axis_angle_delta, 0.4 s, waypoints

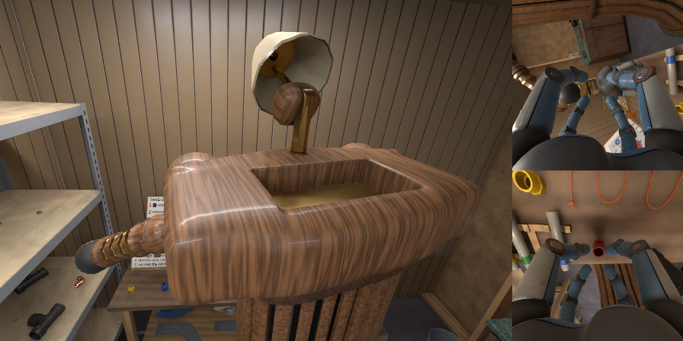R 469 57 82, 0 0 -100, -87 -49 0, 46, tips 0 -33 179, 32 0 179, 0 32 179, -32 0 179. L 495 218 288, -59 -76 -29, -33 55 -77, 55, tips 0 37 179, 38 0 179, 0 -37 179, -37 0 179. Base. Camera -453 298 1127, 86 -33 -39, -33 -94 5

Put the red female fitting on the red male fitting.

right position: -0.1 -0.2 -3.8; rotation: -0.21 0.47 -0.86 0.5; gripper: 3.5; thumb: 0.0 0.5 -0.2; index: -0.8 0.0 -0.3; middle: 0.0 -0.8 -0.3; ring: 0.8 0.0 -0.3
left position: 0.0 0.0 0.0; gripper: 5.5; thumb: 0.0 -0.1 -0.1; index: 0.0 0.0 0.0; middle: 0.0 0.0 0.0; ring: 0.0 0.0 0.0
base: 0.0 0.1 0.0
